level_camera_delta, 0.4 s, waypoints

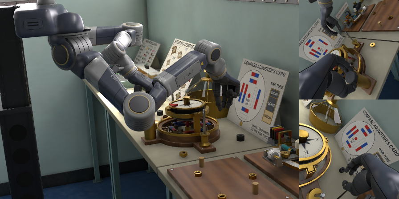R 227 439 1470, 0 100 -1, 62 0 78, 21, tips 15 29 124, 23 65 126, 6 65 125, -10 40 66, -22 39 60. L -33 456 1553, 3 100 3, -97 2 23, 28, tips 16 -25 124, 24 -68 125, 7 -68 126, -10 -43 56, -22 -42 51. Base. Camera 588, -2 26 96, 100 6 0

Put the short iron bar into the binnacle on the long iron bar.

R500500500500500500499t500500500i500500500r500500500l500500500 L500498500500500500503t500503500i500498500m500498500r500500500l500500500 B500500500
